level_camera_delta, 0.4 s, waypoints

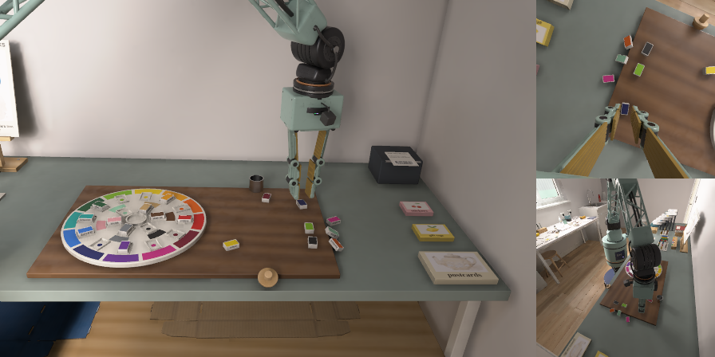R 108 501 959, -1 100 0, -96 -1 -29, 26. Base. Camera 566, 2 45 89, 100 -5 0

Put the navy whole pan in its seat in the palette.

R500524502500500499500 B500500500
